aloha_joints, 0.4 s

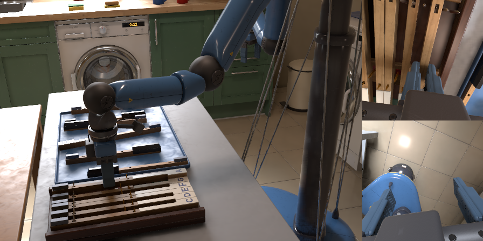R joints 65 -2 112 0 -110 -37, 221 -519 55, 0 0 -100, -48 -88 0, 94. L joints 54 32 67 0 -99 -23, 401 651 67, 0 0 -100, 51 -86 0, 12. Torso joints 665. Base. Camera -56 1472 658, 27 -86 -42, -96 -29 -2
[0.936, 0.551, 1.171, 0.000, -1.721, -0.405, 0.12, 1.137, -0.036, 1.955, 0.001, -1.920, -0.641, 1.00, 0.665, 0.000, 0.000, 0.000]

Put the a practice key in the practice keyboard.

[0.936, 0.553, 1.135, 0.001, -1.688, -0.406, 0.00, 1.137, -0.036, 1.954, 0.001, -1.920, -0.641, 1.00, 0.665, 0.000, 0.000, 0.000]
